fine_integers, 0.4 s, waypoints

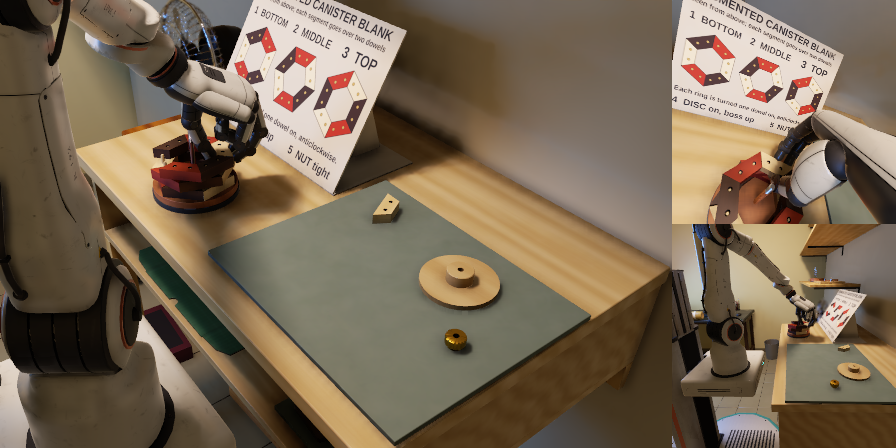R 426 345 81, 6 17 -98, 96 -29 1, 21, tips 21 45 176, 33 87 178, 9 87 177, -15 61 79, -31 59 72. Base. Camera -53 -600 661, 50 65 -57, 80 -60 2
42647,34462,8090,-24333,-18096,-2242,2123,2089,4466,17602,3333,8696,17763,855,8742,17732,-1469,6075,7931,-3132,5939,7235,0,0,0

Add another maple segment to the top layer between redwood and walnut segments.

42664,34462,9751,-24348,-18093,-2232,2629,2108,4153,17620,3356,8996,17771,871,9044,17739,-1503,6123,7886,-3063,5930,7232,-20,-28,-1
